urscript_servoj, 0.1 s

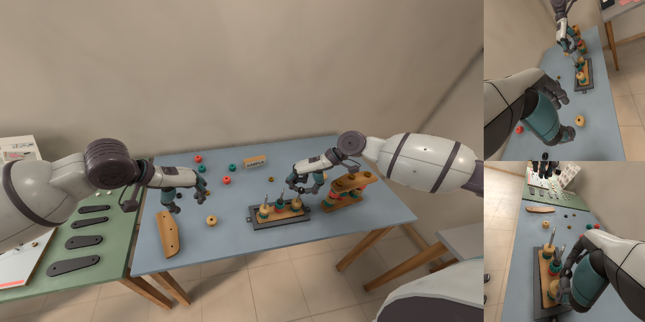R joints 38 76 -44 108 106 -52 -38, 508 -364 926, -19 13 -97, 57 82 0, 9, tips 24 37 133, 27 76 136, 9 56 79. L joints 75 53 -74 128 72 -58 3, 500 49 1028, 0 0 -100, -35 94 0, 50, tips 21 -23 153, 34 -93 155, 9 -93 155. Torso joints 546. Camera 136 -22 1529, 69 -19 -70, -27 -96 0
servoj([0.6583, 1.3295, -0.7736, 1.8816, 1.8520, -0.9130, -0.6685]) # right
rq_move(235) # right
set_thumb([0.024, 0.037, 0.133]) # right
set_index([0.027, 0.076, 0.136]) # right
set_middle([0.009, 0.056, 0.079]) # right
servoj([1.3004, 0.9240, -1.2862, 2.2280, 1.2546, -1.0117, 0.0471]) # left
rq_move(147) # left
set_thumb([0.021, -0.023, 0.153]) # left
set_index([0.034, -0.093, 0.155]) # left
set_middle([0.009, -0.093, 0.155]) # left
set_torso([0.546])

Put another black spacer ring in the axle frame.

servoj([0.6316, 1.3049, -0.7840, 1.8538, 1.8371, -0.8879, -0.6969]) # right
rq_move(255) # right
set_thumb([0.024, 0.041, 0.132]) # right
set_index([0.027, 0.071, 0.133]) # right
set_middle([0.009, 0.056, 0.078]) # right
servoj([1.3009, 0.9242, -1.2858, 2.2289, 1.2543, -1.0121, 0.0477]) # left
set_thumb([0.021, -0.022, 0.153]) # left
set_index([0.034, -0.094, 0.155]) # left
